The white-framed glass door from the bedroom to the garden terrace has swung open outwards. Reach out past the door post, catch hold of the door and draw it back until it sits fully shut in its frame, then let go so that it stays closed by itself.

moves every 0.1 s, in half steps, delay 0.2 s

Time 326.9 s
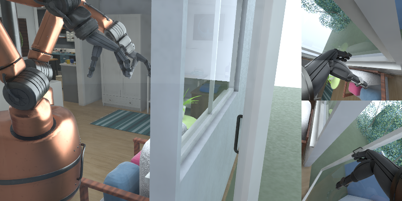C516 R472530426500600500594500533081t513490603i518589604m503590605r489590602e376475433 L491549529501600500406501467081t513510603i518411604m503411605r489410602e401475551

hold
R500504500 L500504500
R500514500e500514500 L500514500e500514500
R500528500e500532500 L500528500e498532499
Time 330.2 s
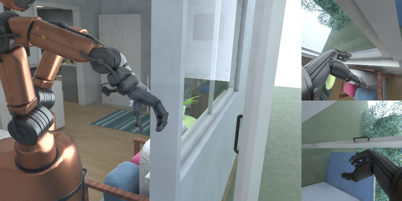C516 R504564411515588455592505539034t513516604i518563605m503563605r490564602e402503432 L491580529501600500406501467081t513510603i518411604m503411605r489410602e401506551

R573502504476478483500t500501500i500499500m500499500
R571504510478478484500
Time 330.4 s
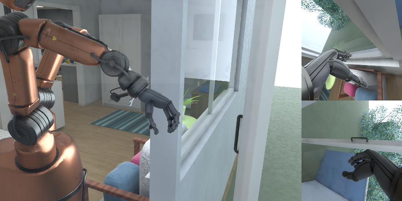C516 R515565410525580446589503546028t513519604i518559605m503560605r490560602e411504430 L491580529501600500406501467081t513510603i518411604m503411605r489410602e401506551

R570504518481476483500
R566506523482474483500
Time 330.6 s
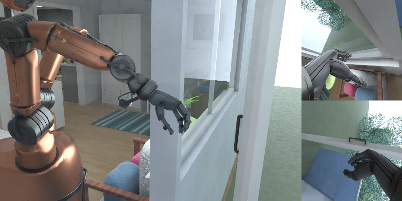C516 R521565410533575442586502551020t513525603i518556604m503559605r490560602e413505430 L491580529501600500406501467081t513510603i518411604m503411605r489410602e401506551

R560506527486474485500
R555508530488474485500
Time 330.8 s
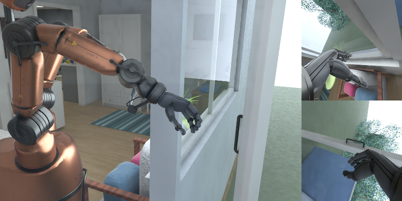C516 R530565412542568440581501559026t513521604i518558605m503560605r490560602e419507429 L491580529501600500406501467081t513510603i518411604m503411605r489410602e401506551

R554510533488472485500e546512514
R552512539488472485500e547514516
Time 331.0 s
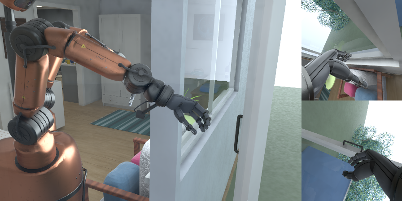C516 R537566415552562441575500566027t513520604i518559605m503560605r490560602e423508428 L491580529501600500406501467081t513510603i518411604m503411605r489410602e401506551

R551514547490470486500e546518507
R546518543491468489500e544522500
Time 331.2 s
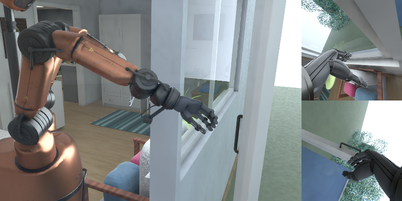C516 R543567419561556445567499574027t513520604i518559605m503560605r490560602e429510429 L491580529501600500406501467081t513510603i518411604m503411605r489410602e401506551

R541518548493466489500
R536520548495468490500
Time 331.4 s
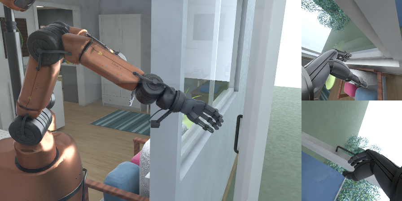C516 R549568424570551450559499581027t513520604i518559605m503560605r490560602e434512430 L491580529501600500406501467081t513510603i518411604m503411605r489410602e401506551

R529520544496472492500
R522518539496476494500
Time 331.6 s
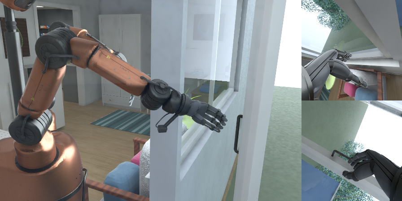C516 R554570430578546458547499588027t513520604i518559605m503560605r490560602e438514430 L491580529501600500406501467081t513510603i518411604m503411605r489410602e401506551

R515514531498480495500
R510510520499486497500
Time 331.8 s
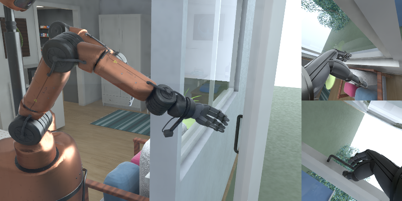C516 R558572435584543467537500593027t513520604i518559605m503560605r490560602e442517431 L491580529501600500406501467081t513510603i518411604m503411605r489410602e401506551

R503504510500492500500
R501502504
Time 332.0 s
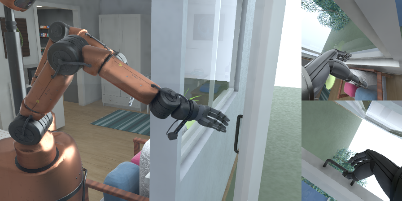C516 R560574439587541473530500595027t513520604i518559605m503560605r490560602e445519431 L491580529501600500406501467081t513510603i518411604m503411605r489410602e401506551

hold
hold
